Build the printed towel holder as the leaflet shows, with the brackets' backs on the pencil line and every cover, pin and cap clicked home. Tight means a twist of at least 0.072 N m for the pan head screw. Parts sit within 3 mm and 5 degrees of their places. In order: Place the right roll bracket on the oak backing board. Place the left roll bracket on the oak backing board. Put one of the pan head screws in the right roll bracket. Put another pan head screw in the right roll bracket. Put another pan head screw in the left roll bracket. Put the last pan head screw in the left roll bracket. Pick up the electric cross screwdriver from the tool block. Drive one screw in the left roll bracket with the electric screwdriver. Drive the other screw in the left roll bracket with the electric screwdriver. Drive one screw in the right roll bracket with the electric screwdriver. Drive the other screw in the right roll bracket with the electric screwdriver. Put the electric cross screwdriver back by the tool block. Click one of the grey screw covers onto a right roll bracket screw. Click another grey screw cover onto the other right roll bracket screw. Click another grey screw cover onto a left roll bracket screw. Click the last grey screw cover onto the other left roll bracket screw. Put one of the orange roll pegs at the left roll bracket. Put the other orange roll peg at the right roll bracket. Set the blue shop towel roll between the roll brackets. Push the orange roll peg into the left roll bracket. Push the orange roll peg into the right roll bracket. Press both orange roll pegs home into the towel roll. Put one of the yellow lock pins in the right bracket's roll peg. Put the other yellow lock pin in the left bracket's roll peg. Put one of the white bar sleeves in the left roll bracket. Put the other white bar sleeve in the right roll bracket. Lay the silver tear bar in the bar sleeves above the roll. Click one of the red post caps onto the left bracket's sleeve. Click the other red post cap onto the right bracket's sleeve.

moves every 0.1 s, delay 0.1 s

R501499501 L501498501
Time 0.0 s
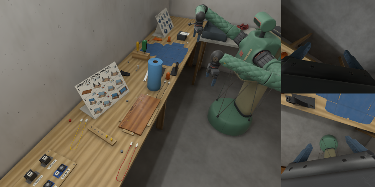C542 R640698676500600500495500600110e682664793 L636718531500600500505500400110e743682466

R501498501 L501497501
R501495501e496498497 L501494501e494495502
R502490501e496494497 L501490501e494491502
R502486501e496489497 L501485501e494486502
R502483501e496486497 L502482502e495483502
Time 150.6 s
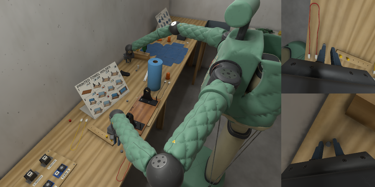C542 R468770688489593536595500531032e583656643 L463744408493599485410500543017e521638314

R502498500500500500468
hold
hold
hold
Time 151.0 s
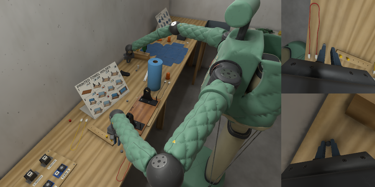C542 R468770688489593536595500531017e583656643 L463744408493599485410500543017e521638314

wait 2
R502490495
R503482487
R504476472
R506477458
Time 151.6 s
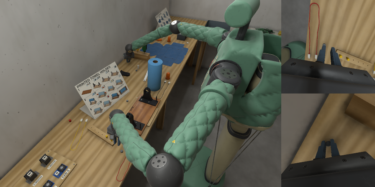C542 R468765684488593536595500531016e586651645 L463744409493599485410500543017e521638314

R507478449500502500500
R507480445500504500500
R507483445499506499500
R508484445499508499500e488490493
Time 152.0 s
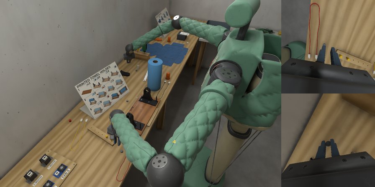C542 R470757663489592537596500527016e587642647 L463744408493599485410500543017e521638314

R509485445500509500500e484490491
R509485445500509500500e484490490
R509485443499509500500
R510487444499509500500
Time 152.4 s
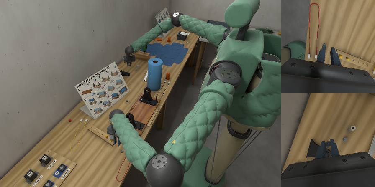C542 R473751639494592538599500515016e584636645 L463744409493599485410500543017e521638314

R510488445500508500500
R510488446500508499500
R510488443499509499500
R511489444499509500500
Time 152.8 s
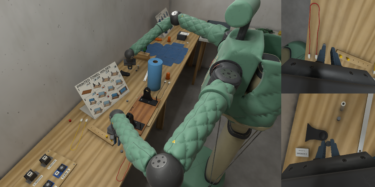C542 R477746616499592538600500503016e579634641 L463744408493599485410500543017e521638314

R511490444500508500500e476499482 Le492500506
R512491445500508500500e473499479
R512492445500508500500
R512493444500509500500
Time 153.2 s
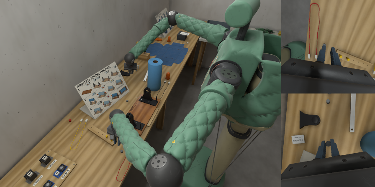C542 R481742592503593538600500491016e570632635 L463744408493599485410500543017e521638314

R513494445500509500500
R514495445499508500500
R515496443499508500500
R515498444500508500500
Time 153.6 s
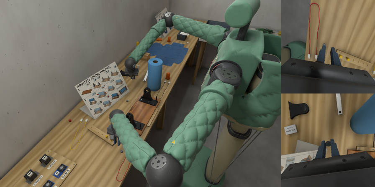C542 R486740568508593537598500479016e562634628 L463744408493599485410500543017e521638314

R516500444500509500500e472510471
R518504445500509500500
R521509449499508500500
R523515453499508500500
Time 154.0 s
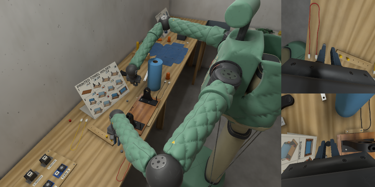C542 R492742545512592536594501467016e552638617 L463744408493599485410500543017e521638314

R523520464499507500500
R521523477500506500500
R517521489500504500500
R513517494
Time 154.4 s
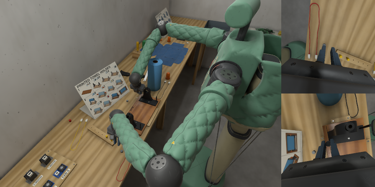C542 R500750531516593534591500458016e549646612 L463744408493599485410500543017e520638314

R508513498500501500500
R504510499
R502506500
hold
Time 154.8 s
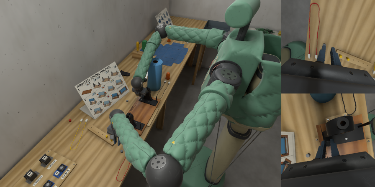C542 R503756530516593534590500457016e548650611 L463744408493599485410500543017e521638314

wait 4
R501498501
hold
hold
hold
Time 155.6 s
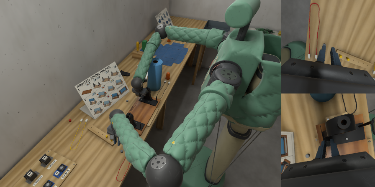C542 R503756530516593534590500457016e549649611 L463744408493599485410500543017e520638314

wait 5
R501505500
R501511500
R502513500
R501510501
R502508501
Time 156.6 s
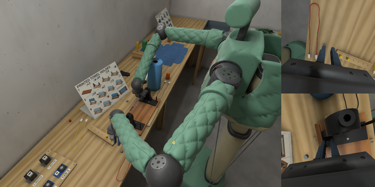C542 R503761530516593534590500457016e548653610 L463744408493599485410500543017e520638314

R502506501
hold
R501501501
hold
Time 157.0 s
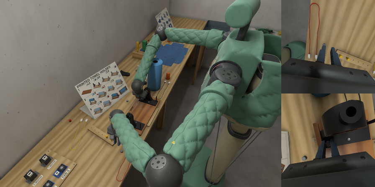C542 R503763530516593534590500457016e548654610 L463744408492599485410500543017e520638314

hold
R501501501500500500511
hold
hold
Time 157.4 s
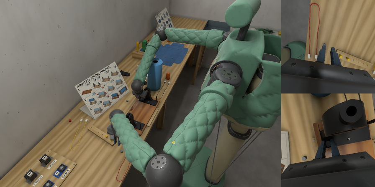C542 R503763530517592534590500457027e548654610 L463744408493599485410500543017e520638314

hold
R502495500
R502488500
R502486501e498492499
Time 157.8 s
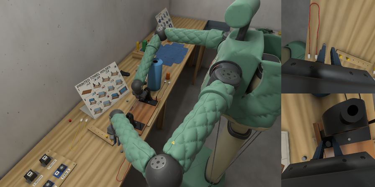C542 R503762530516592534590500457027e548653610 L463744408493599485410500543017e521638314

R502490503499500500500
R503495504
R502497503
hold
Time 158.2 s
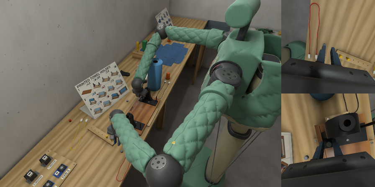C542 R503759531516593533590500457027e549651612 L463744408493599485410500543017e520638314

R501499500500500500473
hold
hold
hold
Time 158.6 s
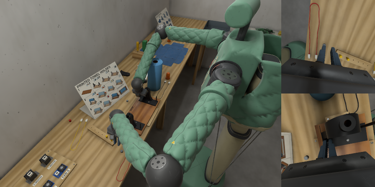C542 R503759531517593534590500457000e549651612 L463744408493599485410500543017e521638314

hold
R501502501
R501506501
R502507501
R503507501
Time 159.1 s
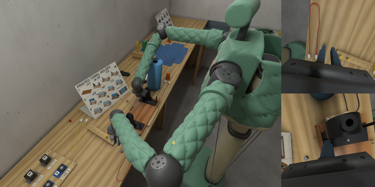C542 R503761531517593534590500457000e549651612 L463744408493599485410500543017e520638314

R503510502
R503512502
R503514502500500500500
R503515503
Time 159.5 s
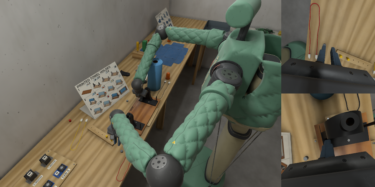C542 R503761531516593534590500457000e549652611 L463744408492599485410500543017e520638315

R503516503
hold
hold
R503510502
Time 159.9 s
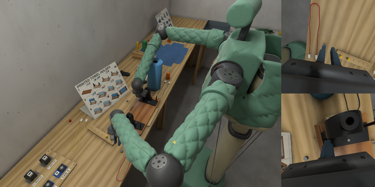C542 R503761531516593534590500456000e549652611 L463744408492599485410500543017e520638315

R503505501
R502500501
R502497500
R502496500
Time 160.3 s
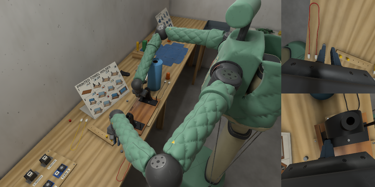C542 R503761531517593534590499456000e549652611 L462744409493599485410500543017e520638314

R503496499500500501527
R503497500
hold
hold
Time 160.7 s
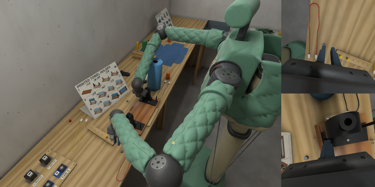C542 R503760531516593534590500456010e549651612 L463744408492599485410500543017e521638314

hold
hold
R501500500
R500502498
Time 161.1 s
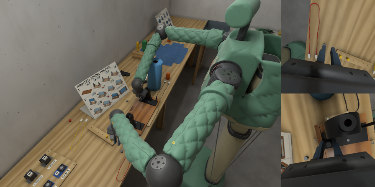C542 R503760531516593534590500456027e549651612 L463744408493599485410500543017e520638314

R500505497
R500506497
R501505499
hold
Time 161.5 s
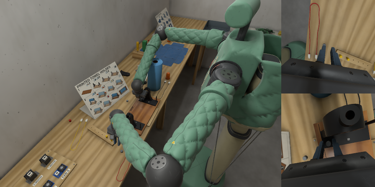C542 R503762530516593534590500456027e548653610 L463744408493599485410500543017e521638314

hold
R502499501500500500473
hold
hold
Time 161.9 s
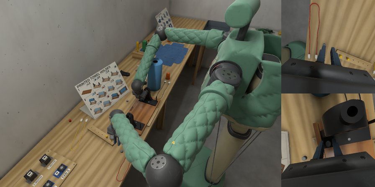C542 R503763530516593534590500456021e548653610 L463744409493599485410500543017e521638314

hold
hold
R501497500
hold
R501496500
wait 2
R501496500500500500512
hold
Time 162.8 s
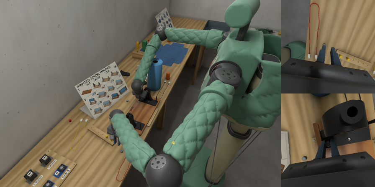C542 R503763530516593534590500456016e548653610 L463744408493599485410500543017e521638314

hold
hold
R501494501
R498484503
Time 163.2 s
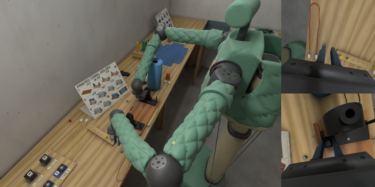C542 R503762530516593534590500456028e548653610 L463744408492599485410500543017e521638314

R489476511
R477476521
R472479533500498500504
R476482543500497500500
